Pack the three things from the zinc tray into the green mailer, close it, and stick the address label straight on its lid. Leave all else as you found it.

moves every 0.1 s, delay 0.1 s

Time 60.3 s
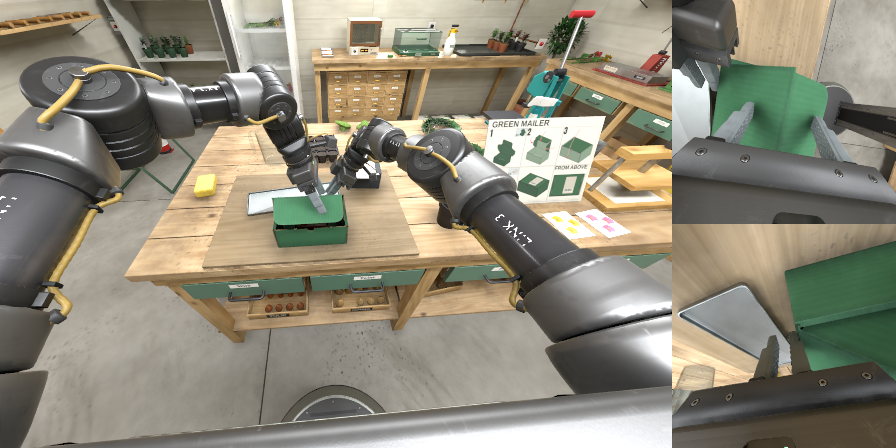C547 R494628399447585496507500400016e548557332 L492607366535593494507491401079e428531321

L497507506516500501500
L497507506517500501490
R499500500 L498507507517500501500
L499507505517500501497
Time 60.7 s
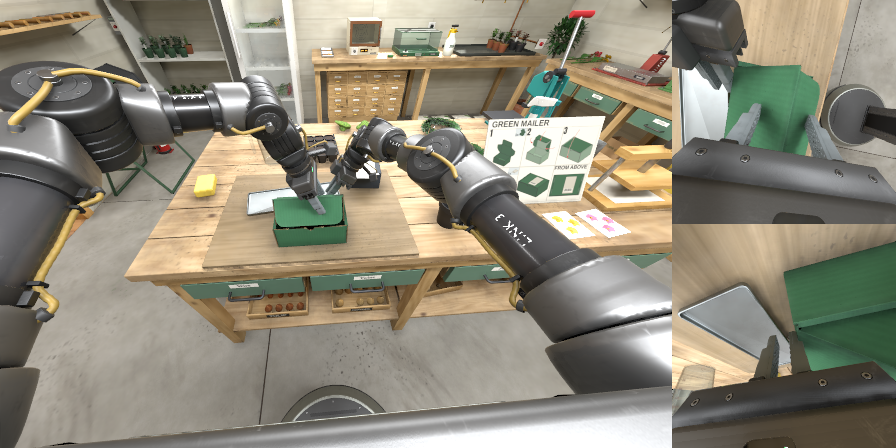C547 R494628399447585497507500400016e548557332 L491610368534593514507512401060e420532320

L500507503516500501500
L500508500514500501500
L500510498512500501500e496503500
L500511498511500501503
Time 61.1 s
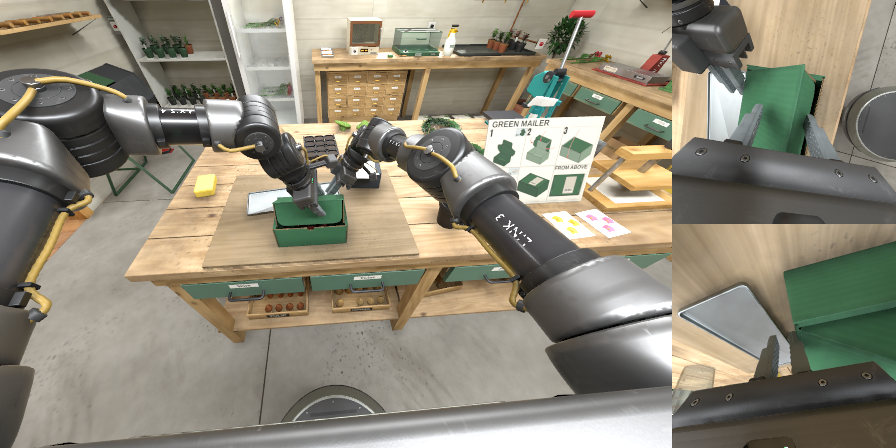C547 R494628399447585497507500400016e548557332 L491612369533588533506533406057e415534319

L500510497509500501500
L499510497507499500504
L499507498505500500500
L499506498503500500500
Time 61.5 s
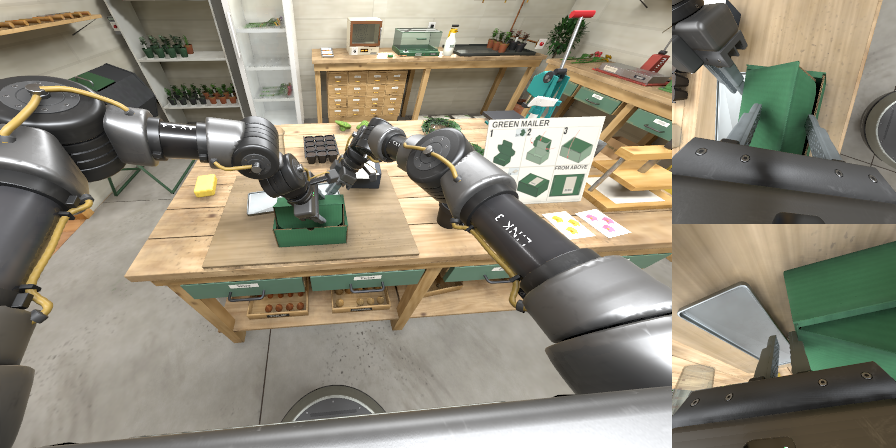C547 R494628399447585496507500400016e548557332 L491616367532584544506545411062e414536319

L499504499502500501500
hold
hold
hold
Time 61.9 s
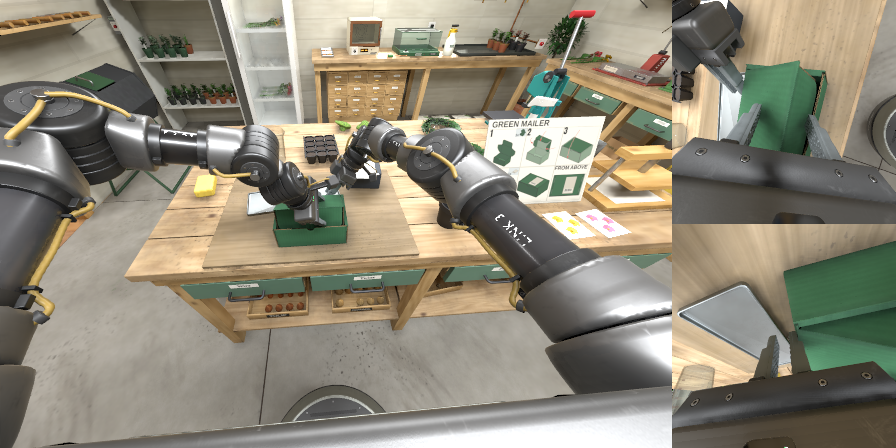C547 R494628399447585496507500400016e548557332 L491617366532582548506548413062e413537320

L500501499497500500503
L500502498494499500512
L500504497490499500500
R500499500 L500504495486499499506
